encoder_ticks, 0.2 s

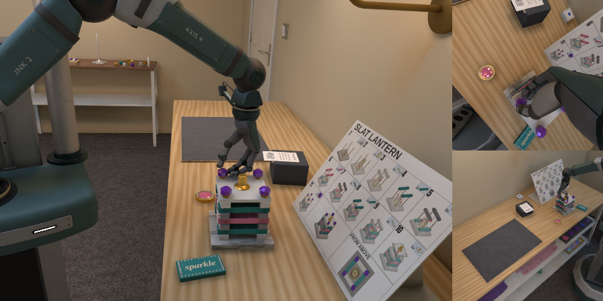R joints -87 37 85 59 6, 71 523 160, -9 -60 -80, 12 79 -60, 22, tips 15 28 124, 22 65 125, 4 66 125. Torso joints 615. Base. Camera 766 121 545, -80 46 -39, 48 88 5
1060,2466,3011,2717,2113,22,15,28,124,22,65,125,4,66,125,615,0,0,2048

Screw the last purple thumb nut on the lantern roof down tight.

1046,2472,3002,2721,1951,22,15,28,124,21,64,125,4,66,125,615,0,0,2048
